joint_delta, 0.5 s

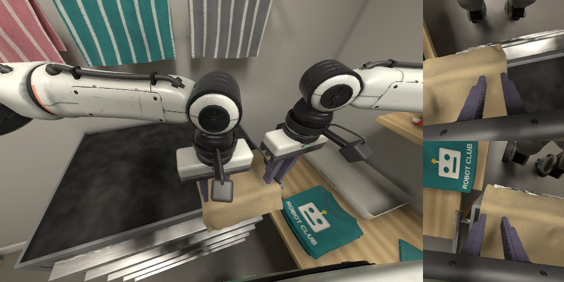R joints 108 58 -98 131 102 -90 -118, 334 -214 1022, 0 0 -100, -18 98 0, 29. L joints 102 7 -90 110 101 -88 -72, 307 -38 1024, 0 0 -100, -9 100 0, 29. Torso joints 403. Base. Head -8 45. Camera 150 -11 1374, 70 -10 -71, -14 -99 0

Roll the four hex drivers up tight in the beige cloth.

R505473501455508496653505 L513506495462513499632505 B500500500 E500499
